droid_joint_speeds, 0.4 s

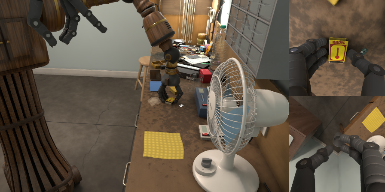R joints 110 -23 6 8 -114 -65, 665 37 461, 0 0 -100, 0 100 0, 14, tips 0 -17 145, 23 15 146, 0 15 146, -23 101 131. L joints -63 128 77 -37 34 2, 497 607 19, 4 2 -100, 94 33 4, 43, tips 0 31 145, 23 -29 147, 0 -29 147, -23 -30 146. Torso joints 688. Camera 1175 -143 596, -67 56 -49, 64 77 1

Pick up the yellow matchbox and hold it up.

[0.00, 0.00, 0.00, 0.00, 0.00, 0.00, 0.89, 0.000, 0.000, 0.000, 0.000, 0.000, 0.000, 0.000, 0.000, 0.000, 0.000, 0.000, 0.000, 0.00, 0.00, 0.00, 0.00, 0.00, 0.00, 0.85, 0.000, -0.006, 0.000, 0.000, 0.016, 0.000, 0.000, 0.015, 0.000, 0.000, 0.015, 0.000, 0.000]
